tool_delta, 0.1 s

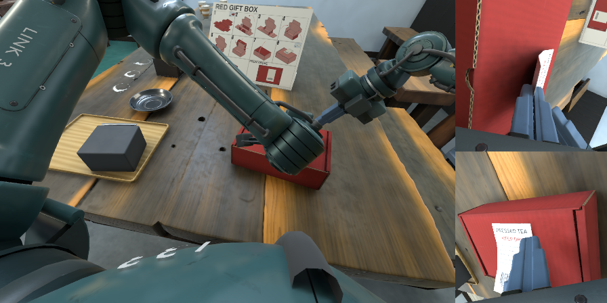R 236 300 387, -49 85 20, 79 53 -32, 0. L 149 306 333, 30 60 74, 23 -80 56, 0. Base. Head 18 47. Camera 417, 0 73 69, 100 0 0

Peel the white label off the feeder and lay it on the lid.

R500504498500500500501 L499527495512500500499
